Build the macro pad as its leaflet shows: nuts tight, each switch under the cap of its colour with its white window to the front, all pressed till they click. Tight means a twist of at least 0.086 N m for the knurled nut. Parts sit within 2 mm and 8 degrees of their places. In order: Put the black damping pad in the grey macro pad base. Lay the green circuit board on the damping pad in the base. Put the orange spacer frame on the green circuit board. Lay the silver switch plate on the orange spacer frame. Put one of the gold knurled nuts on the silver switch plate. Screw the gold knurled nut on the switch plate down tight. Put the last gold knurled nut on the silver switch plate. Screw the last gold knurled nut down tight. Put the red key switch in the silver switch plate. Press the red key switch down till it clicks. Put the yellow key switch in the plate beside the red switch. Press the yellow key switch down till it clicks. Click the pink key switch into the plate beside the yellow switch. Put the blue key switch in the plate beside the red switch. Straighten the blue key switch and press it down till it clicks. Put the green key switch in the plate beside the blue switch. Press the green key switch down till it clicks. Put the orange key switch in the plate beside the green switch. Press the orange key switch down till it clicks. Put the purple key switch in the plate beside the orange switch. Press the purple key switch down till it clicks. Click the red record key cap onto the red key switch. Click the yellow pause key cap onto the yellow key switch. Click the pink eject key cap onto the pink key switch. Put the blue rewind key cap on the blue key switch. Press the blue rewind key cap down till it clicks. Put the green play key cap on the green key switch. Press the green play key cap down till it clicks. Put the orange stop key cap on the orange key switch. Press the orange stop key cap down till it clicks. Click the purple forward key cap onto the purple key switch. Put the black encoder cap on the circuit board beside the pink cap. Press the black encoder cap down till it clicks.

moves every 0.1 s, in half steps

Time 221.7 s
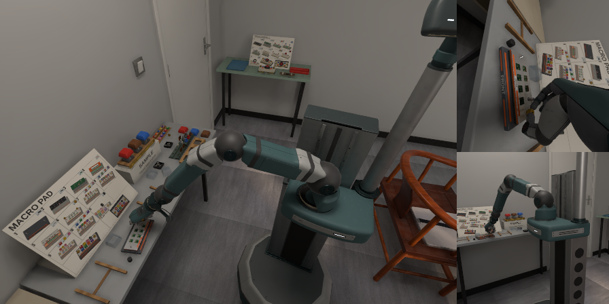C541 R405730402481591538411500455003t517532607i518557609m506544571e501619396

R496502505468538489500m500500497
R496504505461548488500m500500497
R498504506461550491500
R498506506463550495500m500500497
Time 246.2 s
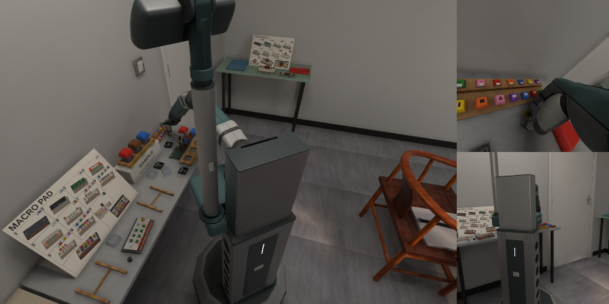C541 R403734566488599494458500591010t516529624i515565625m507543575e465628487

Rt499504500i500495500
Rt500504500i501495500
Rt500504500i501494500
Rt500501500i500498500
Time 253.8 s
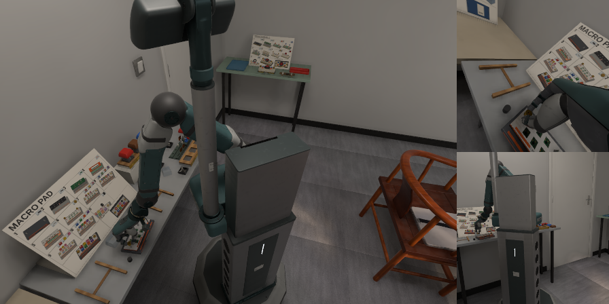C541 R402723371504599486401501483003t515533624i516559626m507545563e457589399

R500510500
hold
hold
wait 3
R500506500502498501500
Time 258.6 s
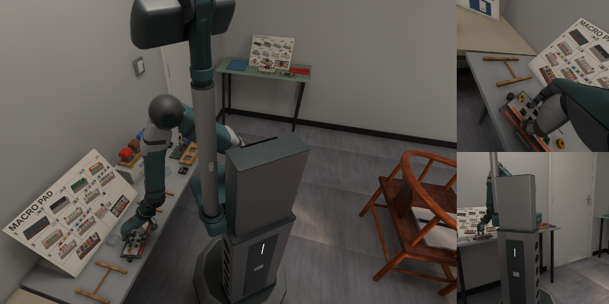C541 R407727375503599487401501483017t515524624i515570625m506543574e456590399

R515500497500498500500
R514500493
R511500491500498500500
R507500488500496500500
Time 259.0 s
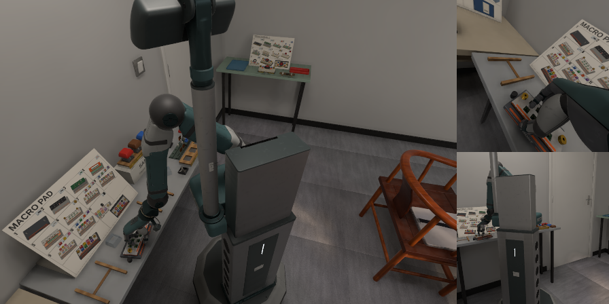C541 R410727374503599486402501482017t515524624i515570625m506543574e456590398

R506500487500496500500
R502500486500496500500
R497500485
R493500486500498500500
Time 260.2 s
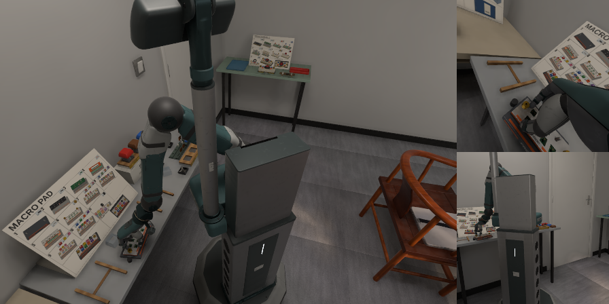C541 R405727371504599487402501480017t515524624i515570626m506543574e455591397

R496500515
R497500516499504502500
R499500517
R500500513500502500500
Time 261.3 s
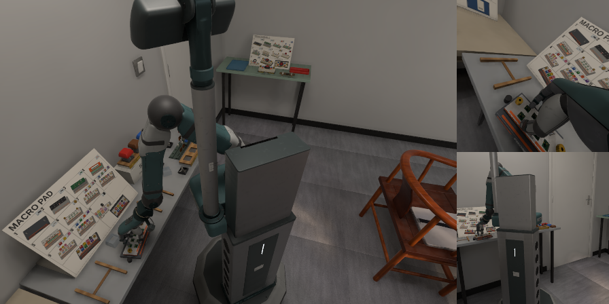C541 R404727374503599487401501484017t515524624i515569626m506543574e455591399

R531498494500496500500
R536500488500494500500
R528502482500494500500
R516500477500494500500
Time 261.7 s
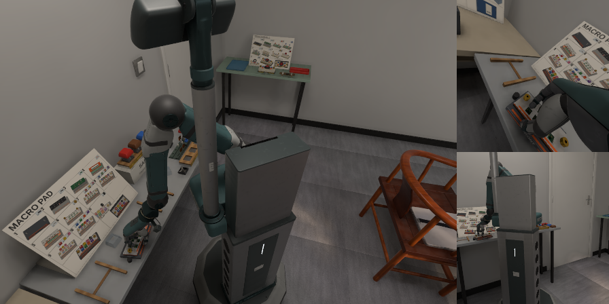C541 R410727373503599487402501481017t515524624i515569626m506543574e457590397

R508500475500494500500
R505500478500494500500
R503500481
R498500480500496500500i500503500
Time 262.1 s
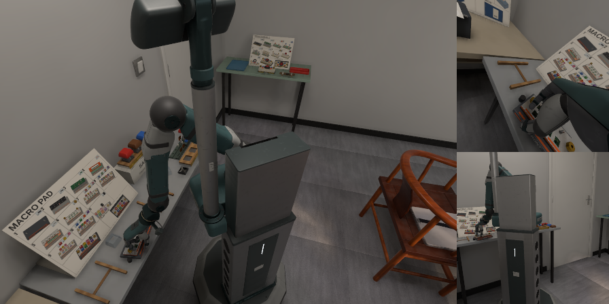C541 R412727368504599487403501476015t515524624i515566625m506543574e457590395

R495500481i500504500
R491500482500498500500i500505500
R487500487500498500500i499506501
R486502491i499507501
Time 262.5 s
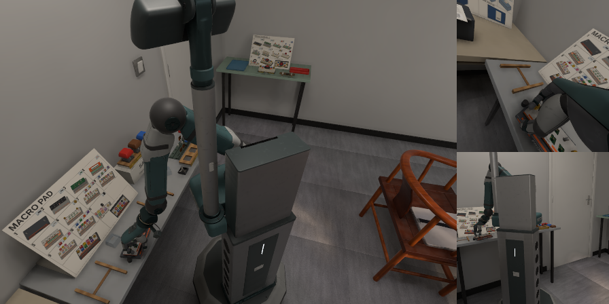C541 R411727365504599487403501475015t515524624i516566624m506543574e458591394

R484502494i499507501
R483500499500502500500i499508501
R482500503i499506501
R486498507500504500500
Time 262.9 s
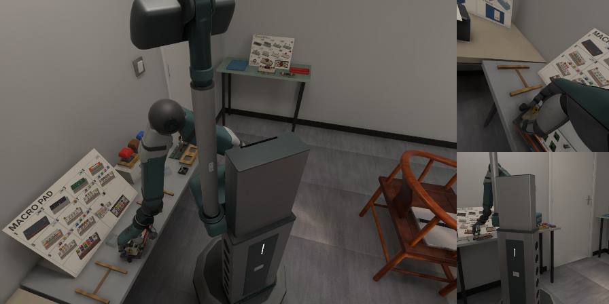C541 R407727365504599487403501475019t515524624i515573626m506543574e457591394

R491500511500504500500i500497500
R491500514500504500500i500495499
R496500515500504500500
R500500516
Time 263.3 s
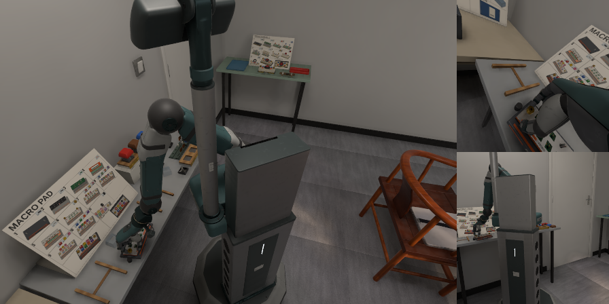C541 R405727367504599487403501477018t515524624i515571626m506543574e456592395

R504500517500502500500i500498500
R508500515500502500500
R511500512500502500500i500496500
R514498509
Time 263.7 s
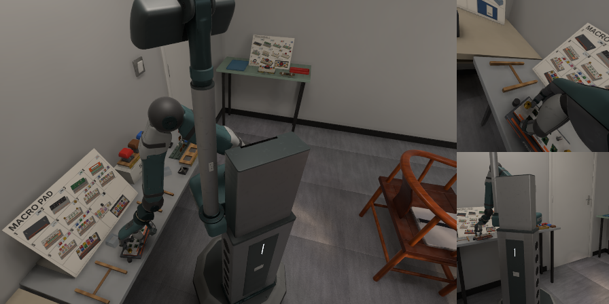C541 R406727370503599487402501479018t515524624i515572626m506543574e456591396

R516500506i500495499
R517500501500498500500i501494499
R515500494
R515500492500496500500
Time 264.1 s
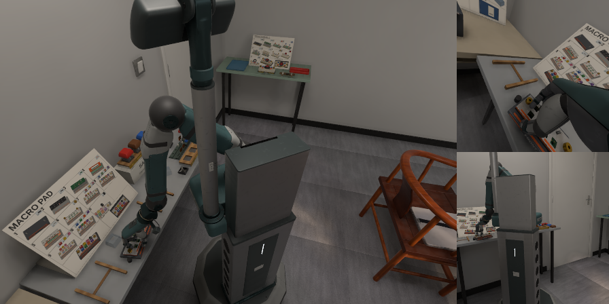C541 R409727370503599487402500479017t515524624i515569625m506543574e457590396

R512500489
R508500484500496500500
R504500483500496500500
R500500482500496500500i500501500
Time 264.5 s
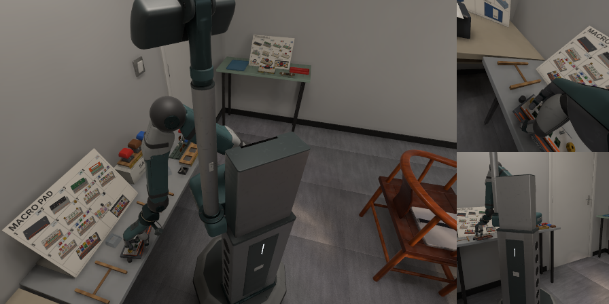C541 R411727368504599487403501476015t515524624i516565625m506543574e457590395

R497500482500496500500i500503500
Ri500504501
Ri499505501
Ri499505501
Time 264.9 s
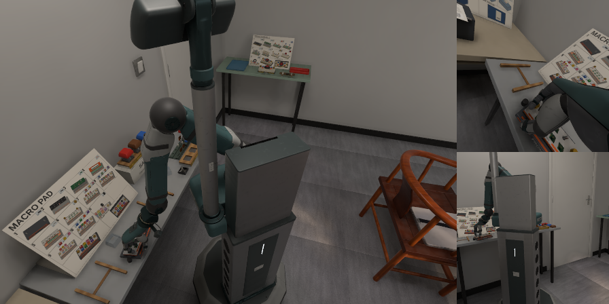C541 R411727366504599487403500475015t515524624i516566625m506543574e458590394

Ri499505501
R498500499i499506501
R494500495
R488502493i499506501
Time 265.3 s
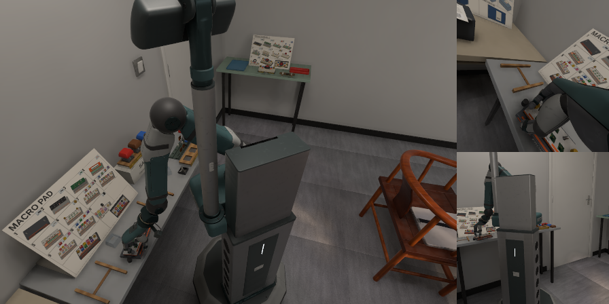C541 R411727366504599487403500475015t515524624i516567625m506543574e458590394

R485502493i499507501
R483500496
R482500500i498506500
R485500503500502500500
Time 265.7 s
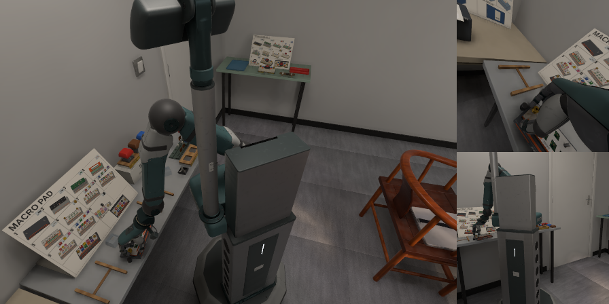C541 R408727364504599487403501475018t515524624i515572626m506543574e457591394

R488500508500504500500i499500500
R490500512i500497500
R493500515500504500500i501496500
R496498515500504500500
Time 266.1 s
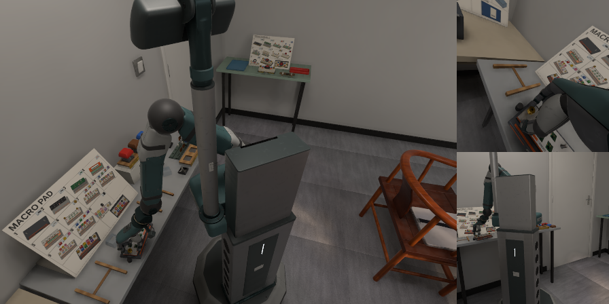C541 R405727366504599487403501477018t515524624i515572626m506543574e456592395

R501498514
R504500514500502500500i500497499
R508500515500502500500
R513500513500502500500i500496499
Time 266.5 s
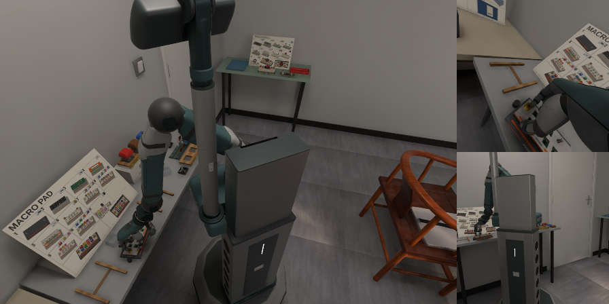C541 R406727369504599487402501479018t515524624i515571626m506543574e456591396

R514500509i500496499
R515500504
R516500500500498500500i501495499
R517500496
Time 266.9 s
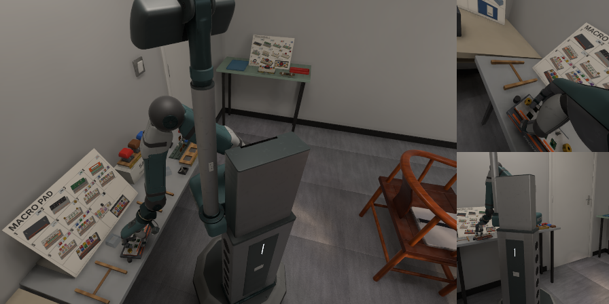C541 R408727371503599486402501479017t515524624i515570625m506543574e456590396

R515500492500496500500i501497500
R513500487500496500500
R508500484500496500500i500499501
R504500483500496500500
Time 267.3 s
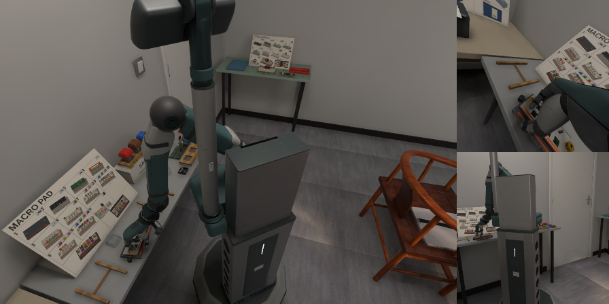C541 R411727369504599487403500477015t515524624i516566625m506543574e457590395

R498500483500496500500i500502501
R496500483i500503500
R492500485500498500500i499504500
R489502488i499505501
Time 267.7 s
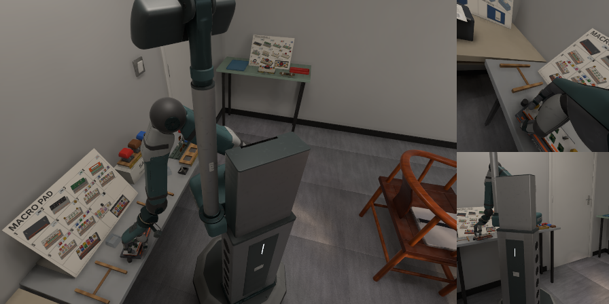C541 R411727366504599487403500475015t515524624i516565625m506543574e458591394

R486500491i499506501
R485500496i499507501
R484500500i499507501
R483500504500502500500i499506500
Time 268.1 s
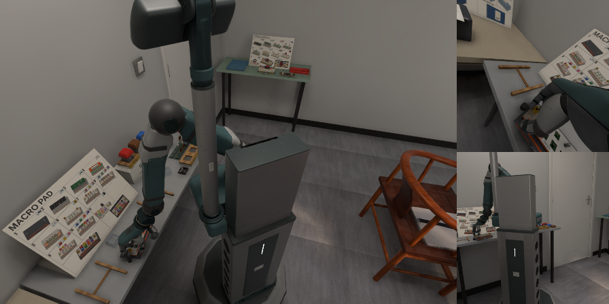C541 R408727364504599487403501475017t515524624i516569626m506543574e457591394

R487500510500504500500i499503500
R490500512500504500500i500499500
R493500515500504500500i500497500
R496500515500504500500
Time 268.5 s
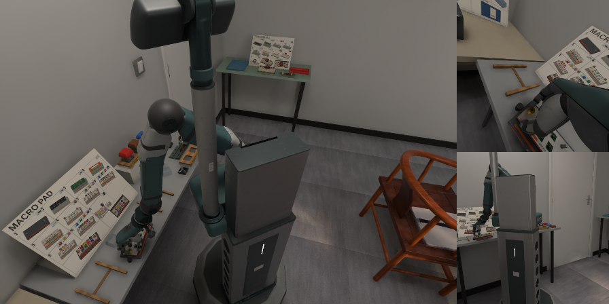C541 R405727367504599487403501477018t515524624i515572626m506543574e456592395

R499500517500504500500
R502498517500504500500i500497499
R501498511
R501500506
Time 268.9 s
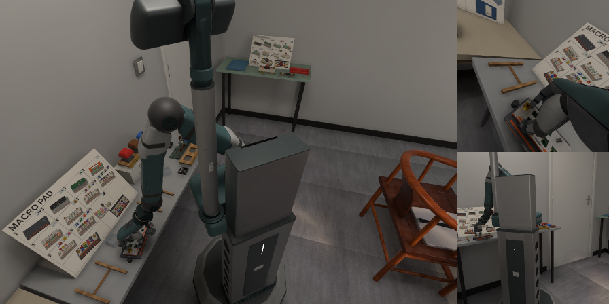C541 R405727369503599486402501480017t515524624i515570625m506543574e456591396

Ri500499500
hold
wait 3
R507498504
R513498506
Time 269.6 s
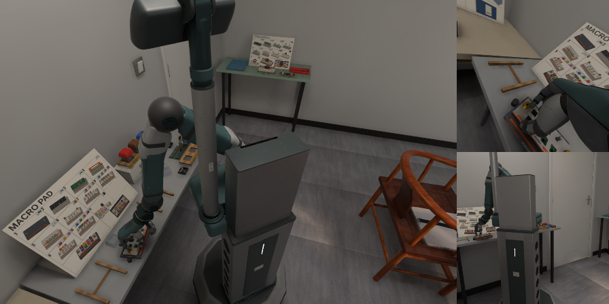C541 R406727370503599487402501480017t515524624i515570625m506543574e456591396

R516500506
R519502503
R518500497500498500500
R516500493500496500500
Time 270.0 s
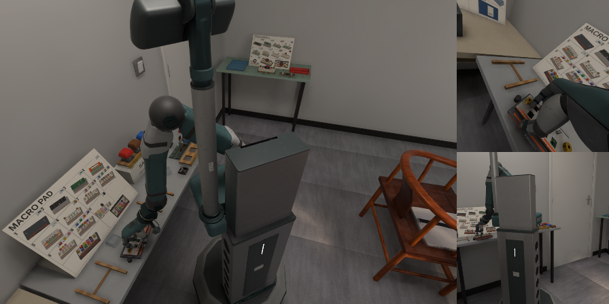C541 R409727371503599486402500479017t515524624i515570625m506543574e457590396

R513500490
R509500486500496500500
R507500482500496500500
R504502480500496500500
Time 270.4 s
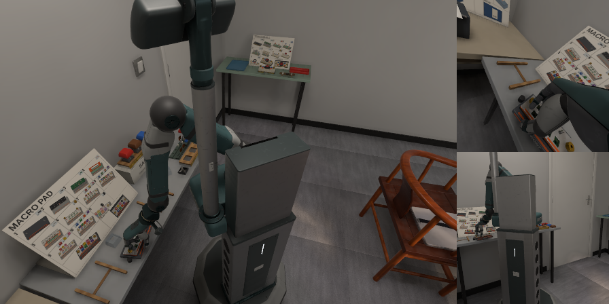C541 R411727369504599486403500477016t515524624i515567625m506543574e457590395

R498502480500496500500
R494502482500496500500i500503501
R492500485i500504501
R489500488i500505501
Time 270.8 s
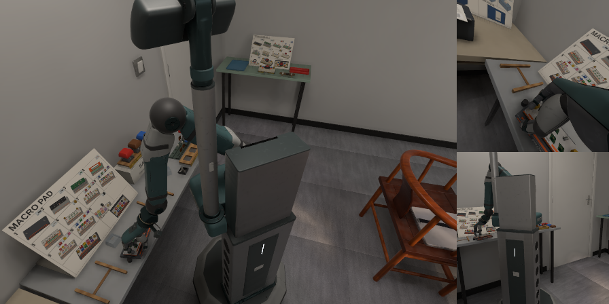C541 R411727365504599487403500475015t515524624i516566625m506543574e458591394

R485500490i499506501
R484500494
R483500499i499507501
R483500504500502500500i499505501
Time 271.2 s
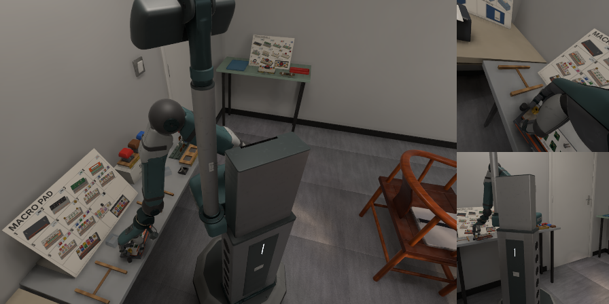C541 R408727364504599487403500475017t515524624i516571626m506543574e457591394

R487500510500504500500
R490500512i500498499
R494500513500504500500i500496499
R497500513
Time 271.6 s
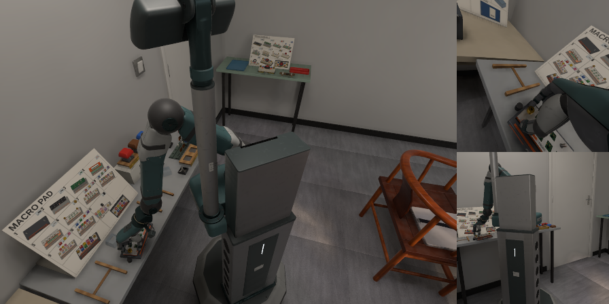C541 R405727367504599486403500478018t515524624i515571626m506543574e456592395

R501500514500502500500
R504500517500502500500i500497499
R508500515500502500500i500496499
R511500512500502500500
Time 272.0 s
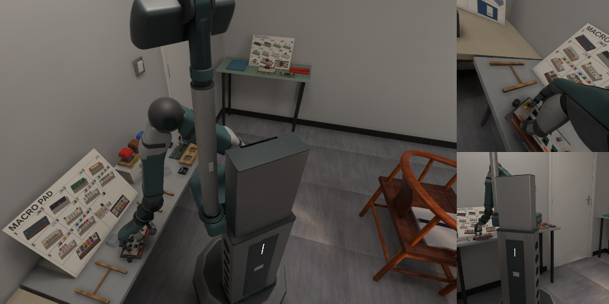C541 R406727369503599487402500479018t515524624i515572625m506543574e456591396

R515500507i500495499
R517500504
R517500498500498500500i500494499
R515500494i501494500
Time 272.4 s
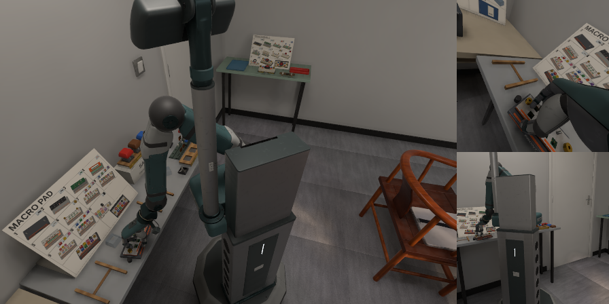C541 R409727370503599486402500479017t515524624i514569625m506543574e456591396

R513500490500496500500
R512500489
R507500485500496500500
R504500483500496500500i500501500
